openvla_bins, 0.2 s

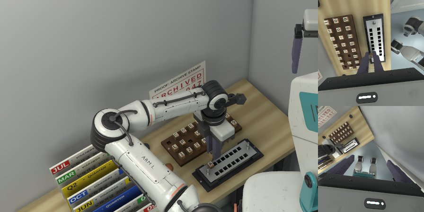R 403 -95 1292, 9 64 76, 99 2 -13, 128. L 163 137 1571, 8 64 77, 56 60 -57, 16. Camera 2149, -9 -64 -76

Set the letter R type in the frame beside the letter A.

128 128 128 128 128 128 255 133 136 129 128 128 128 0
